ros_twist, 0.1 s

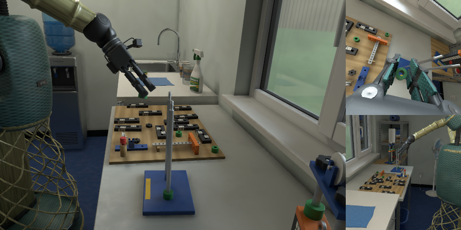R 788 -227 285, 66 5 -75, 33 -92 23, 26. Base. Camera 1065 -972 494, -23 91 -35, 97 26 4

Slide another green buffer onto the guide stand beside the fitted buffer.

twist: {linear: {x: 0.078, y: -0.196, z: 0.053}, angular: {x: 0.57, y: -0.16, z: 0.01}}
gripper: {position: 0.016}
cmd_vel: {linear: {x: 0.000, y: 0.000}, angular: {z: 0.00}}
